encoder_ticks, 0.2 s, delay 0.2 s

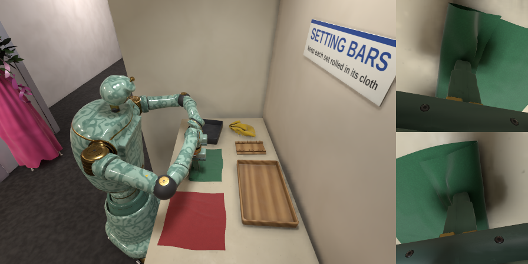R joints 92 23 -79 101 123 -122 31, 489 -65 28, 0 0 -100, -100 4 0, 0. L joints 101 22 -90 99 -126 108 131, 493 54 28, -1 -1 -100, 100 -3 -1, 0. Torso joints 226. Base. Camera 577 -815 786, -7 82 -57, 100 5 -5
3093,2305,1146,3196,3446,662,2402,0,3197,2296,1020,3172,614,3273,3539,0,226,0,0,2048

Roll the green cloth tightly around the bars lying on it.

3090,2301,1149,3178,3441,661,2387,0,3197,2289,1017,3149,616,3270,3525,0,225,0,0,2048
